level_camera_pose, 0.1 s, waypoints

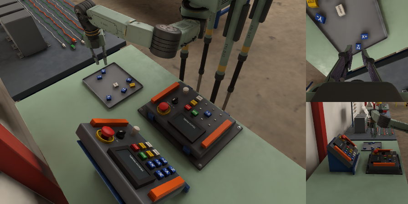R -274 628 787, 1 100 0, -98 1 -19, 27. Base. Camera 716, -3 77 63, 100 3 0
R431657447501600500402501481027 B500500500

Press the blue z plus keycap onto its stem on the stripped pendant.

R430665447500600500402500481026
